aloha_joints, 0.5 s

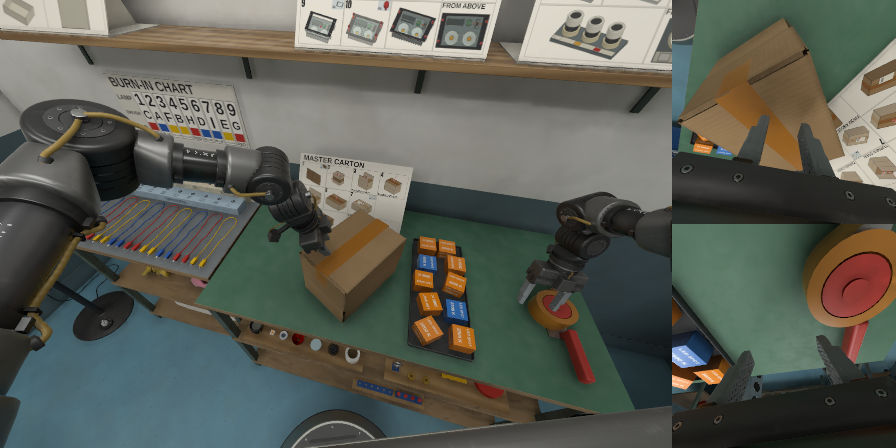R joints 79 58 -118 56 -75 24 -75, 395 -600 106, -31 16 -94, -31 -95 -6, 77. L joints 98 8 -115 94 -45 -2 84, 552 -15 232, 17 -34 -93, 98 0 18, 36. Torso joints 863. Base. Head -5 47. Camera 131 -6 759, 68 -6 -73, -9 -100 0
[1.716, 0.146, -2.013, 1.643, -0.786, -0.036, 1.473, 0.33, 1.381, 1.008, -2.054, 0.977, -1.301, 0.426, -1.307, 0.70, 0.863, 0.000, 0.000, 0.000, -0.087, 0.813]

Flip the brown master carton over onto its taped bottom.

[1.851, 0.034, -2.139, 2.025, -0.882, -0.340, 1.222, 0.69, 1.304, 1.040, -1.845, 1.125, -0.968, 0.580, -1.496, 0.86, 0.862, 0.000, 0.000, 0.000, -0.089, 0.814]
